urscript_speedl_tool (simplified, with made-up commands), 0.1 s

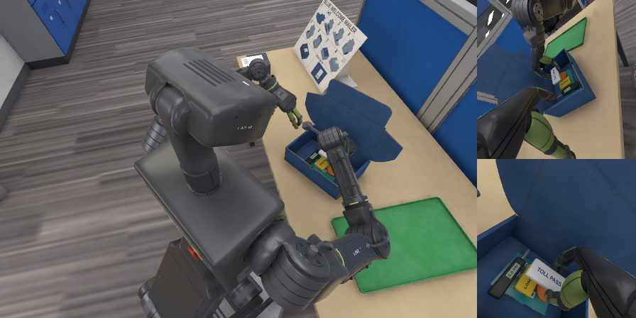R 301 796 568, 1 100 -2, 74 0 67, 35, tips 15 20 124, 24 70 126, 6 70 125, -10 43 56, -22 42 51. L 126 737 717, 13 99 11, -78 3 63, 96, tips 15 12 123, 23 -106 124, 6 -106 125, -10 -40 66, -22 -39 60. Base. Camera 1664, -6 81 58, 100 7 0

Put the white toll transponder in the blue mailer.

right: speedl(in_tool([-0.001, -0.005, 0.106, 0.00, 0.00, 0.00]), a=5)
right: rq_move(200)
right: set_thumb([0.000, 0.000, 0.000])
right: set_index([0.000, 0.000, 0.000])
right: set_middle([0.000, 0.000, 0.000])
right: set_ring([0.000, 0.000, 0.000])
right: set_little([0.000, 0.000, 0.000])
left: speedl(in_tool([0.000, 0.000, 0.000, 0.00, 0.00, 0.00]), a=5)
left: rq_move(0)
left: set_thumb([0.000, 0.000, 0.000])
left: set_index([0.000, 0.000, 0.000])
left: set_middle([0.000, 0.000, 0.000])
left: set_ring([0.000, 0.000, 0.000])
left: set_little([0.000, 0.000, 0.000])
set_base([0.000, 0.000, 0.00])
